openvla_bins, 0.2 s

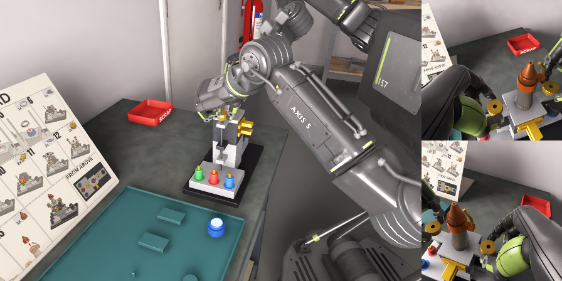R 64 -114 772, -18 98 10, -93 -20 30, 10, tips 15 29 124, 15 64 125, 7 44 65, -10 41 58, -21 40 52. L 24 -59 686, 16 51 84, 93 20 -30, 10, tips 14 -29 124, 16 -64 125, 7 -44 65, -10 -41 58, -21 -40 53. Base. Camera 507, 1 -85 -53

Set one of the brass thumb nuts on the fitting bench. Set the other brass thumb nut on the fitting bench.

129 128 128 128 128 128 0 128 128 128 128 128 128 128 128 128 128 128 128 128 128 128 128 128 128 128 128 128 0 128 128 128 128 128 128 128 128 128 128 128 128 128 128 128 128 128 128
